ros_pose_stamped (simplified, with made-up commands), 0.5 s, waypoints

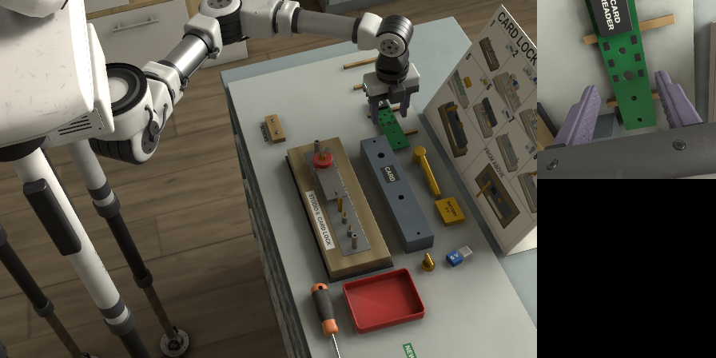R 791 98 907, 0 1 -100, 100 0 0, 56. Base. Camera 374 -912 2013, 8 64 -77, 97 -24 -10
pose: {position: {x: 0.7906, y: 0.0984, z: 0.9075}, orientation: {x: -0.708, y: -0.707, z: -0.004, w: 0.006}}
gripper: {position: 0.0565}
base: {forward: 0.0000, left: 0.0000, turn_left: 0.000}

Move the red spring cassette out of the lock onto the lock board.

pose: {position: {x: 0.6391, y: 0.0162, z: 0.9825}, orientation: {x: -0.708, y: -0.706, z: 0.001, w: 0.005}}
gripper: {position: 0.0535}
base: {forward: -0.0002, left: -0.0001, turn_left: 0.000}
